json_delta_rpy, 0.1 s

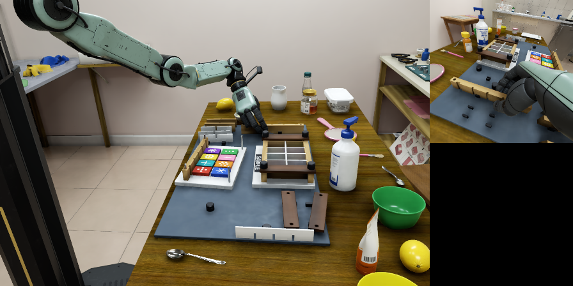R 689 250 42, 44 -15 -89, -33 -94 0, 24, tips 19 34 149, 31 78 150, 8 77 150, -14 48 80. Base. Camera 306 -961 577, 14 89 -43, 98 -19 -7

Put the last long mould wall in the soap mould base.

{"arm": {"position": {"x": 0.1, "y": 0.0, "z": -1.1}, "grip": 0.15, "thumb": {"thumb_x": 0.0, "thumb_y": 3.0, "thumb_z": 0.0}, "index": {"index_x": 0.0, "index_y": -3.0, "index_z": 0.0}, "middle": {"middle_x": 0.0, "middle_y": -4.0, "middle_z": 0.0}}}
